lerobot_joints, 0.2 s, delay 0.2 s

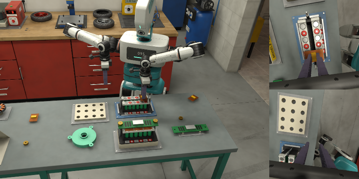R joints 136 54 -114 131 -61 84 -42, 311 -203 158, 0 0 -100, -93 -37 0, 38. L joints 126 24 -113 118 117 -70 15, 342 69 111, 0 0 -100, -93 -37 0, 17. Torso joints 337. Base. Camera 1633 279 1094, -80 -17 -58, -23 97 4
{"right_j1.pos": 135.8, "right_j2.pos": 53.7, "right_j3.pos": -114.4, "right_j4.pos": 131.3, "right_j5.pos": -61.4, "right_j6.pos": 84.1, "right_j7.pos": -41.5, "right_grip.pos": 30, "left_j1.pos": 125.7, "left_j2.pos": 23.5, "left_j3.pos": -113.2, "left_j4.pos": 118.4, "left_j5.pos": 116.8, "left_j6.pos": -70.0, "left_j7.pos": 14.8, "left_grip.pos": 13, "t1.pos": 336.9, "forward.pos": 0.0, "left.pos": 0.0, "turn_left.pos": 0.0}

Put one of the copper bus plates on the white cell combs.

{"right_j1.pos": 135.8, "right_j2.pos": 53.8, "right_j3.pos": -114.4, "right_j4.pos": 131.3, "right_j5.pos": -61.4, "right_j6.pos": 84.1, "right_j7.pos": -41.5, "right_grip.pos": 30, "left_j1.pos": 124.4, "left_j2.pos": 23.6, "left_j3.pos": -114.1, "left_j4.pos": 119.2, "left_j5.pos": 114.6, "left_j6.pos": -68.3, "left_j7.pos": 15.3, "left_grip.pos": 7, "t1.pos": 337.0, "forward.pos": 0.0, "left.pos": 0.0, "turn_left.pos": 0.0}
